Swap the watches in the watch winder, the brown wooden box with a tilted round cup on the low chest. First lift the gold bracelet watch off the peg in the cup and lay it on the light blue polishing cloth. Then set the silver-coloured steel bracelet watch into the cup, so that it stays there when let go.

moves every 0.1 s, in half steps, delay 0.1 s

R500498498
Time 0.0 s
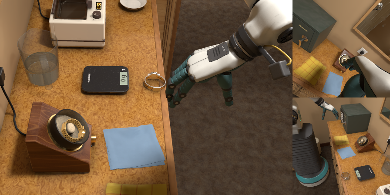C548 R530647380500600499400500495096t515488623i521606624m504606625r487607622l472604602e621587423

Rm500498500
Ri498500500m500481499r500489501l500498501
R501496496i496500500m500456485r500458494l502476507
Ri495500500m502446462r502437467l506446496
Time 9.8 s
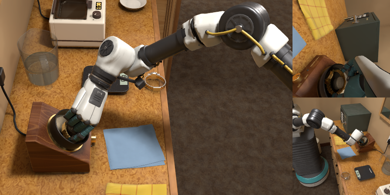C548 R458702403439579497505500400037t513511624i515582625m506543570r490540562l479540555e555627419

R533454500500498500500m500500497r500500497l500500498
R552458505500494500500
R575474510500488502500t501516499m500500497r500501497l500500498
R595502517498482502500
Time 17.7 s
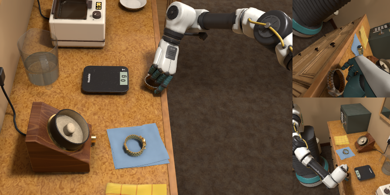C548 R514725473458590507508511401053t515501625i515593625m506544574r490540566l479539560e587653448

hold
hold
hold
Rt501504500i500495500
hold
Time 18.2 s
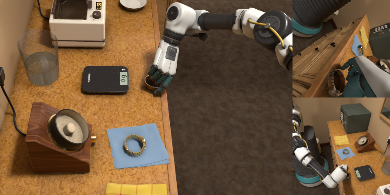C548 R514726473458590507508511401053t515501625i515593625m506544574r490540566l479539560e588653448

Rt501504500i500495500
Rt500504500i500495500
Rt500504500i500495500
Rt500504500i500495500
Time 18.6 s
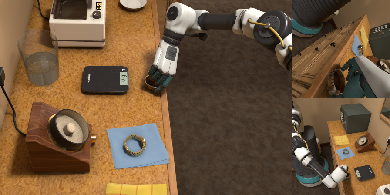C548 R514726473458590507508511401045t515505624i515586625m506544574r490540566l479539560e588653448

Rt500504500i500495500
Rt499500500i500499500
Rt500506500i500493500m500500499r500500499l500500499
Rt501513499i501487499m500500497r500500497l501500497
Rt501518499i501483498
Rm500500497r500500497l501501497
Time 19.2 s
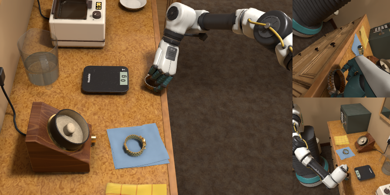C548 R514726473458590507508511401039t515509624i515581625m506544572r490540564l479539558e588653448

R503484495t501519498i502481497m500500497r500500497l501500497
R501464492500500502500m500500497r500500497l500500498
R494438479498496509500m500500497r500500497l500500498
R483418461491490518500
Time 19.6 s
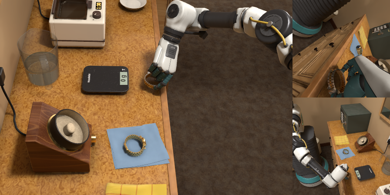C548 R514722472457590507508511401038t515509624i515581625m506544569r491540560l479539555e588652448

R466412435485484527500m500500497r500501497l500501498
R449422412478480535500
R438438394475480541500m500500497l500501498
R432450384476484545500m500500497r499501499
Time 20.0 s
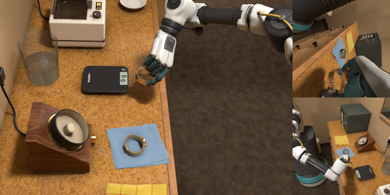C548 R505707459441580491518502402039t515509624i516581625m506544565r491541558l479540552e593650449

R429456381478490545500
R429460379482496544500
R428460377487502539500m500501500r500501499l500501499
R428458377494506536500
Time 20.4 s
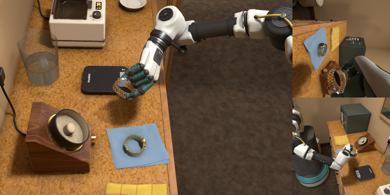C548 R490698436422558478524495403039t516509624i516581625m506544563r490541557l479541551e592649449

R424458376507510527500
R419464373524516518500
R424478388534516510500
R437496414536510506500
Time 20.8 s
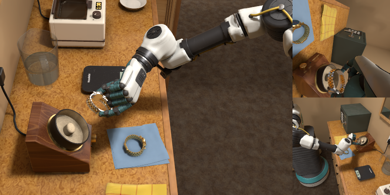C548 R474691412412547488517506402039t516509624i516581625m506545563r490542556l478542551e586639445

R452510448525504503500
R467520474513500504500
R480516490
hold
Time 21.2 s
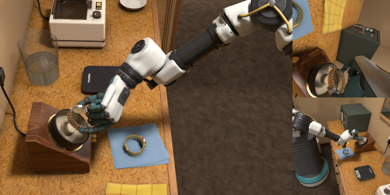C548 R465693403411546496514520403039t516509624i516581625m506545563r490542556l478542551e574625433

hold
hold
hold
hold
R500498500
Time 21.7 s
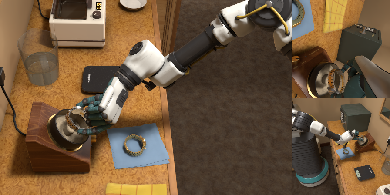C548 R464694403411545496514521403039t516509624i516581625m506545563r490542556l478542551e572624432

hold
hold
R502496498
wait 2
R497504496500500502500
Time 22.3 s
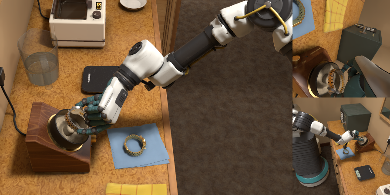C548 R464694403411545496514521403039t516509624i516581625m506545563r490542556l478542551e571624432

R491512496
R485518495502500502500
R483518495
R485518495
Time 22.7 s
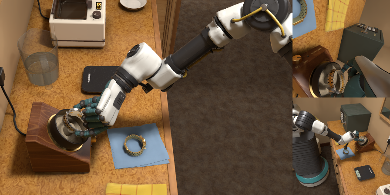C548 R462696403411545497514521403039t516509624i516581625m506545563r490542556l478542551e568624429

R489516496
R491512498
R494508499
R496504499
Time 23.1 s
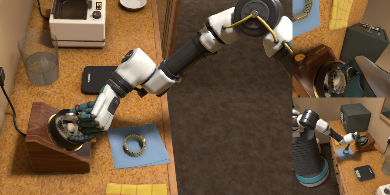C548 R459700403411545497514522403039t516509624i516581625m506545563r490542556l478542551e563625426

R497502496
R499500496
hold
hold
